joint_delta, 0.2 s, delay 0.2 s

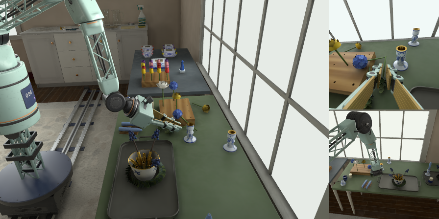R joints 30 66 104 129 48 -152, 943 -293 46, 79 21 -57, 8 -96 -25, 14. Torso joints 158. Base. Camera 849 -1296 689, 4 88 -48, 100 -6 -3

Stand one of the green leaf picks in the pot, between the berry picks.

R500500500501499498486 B500500500
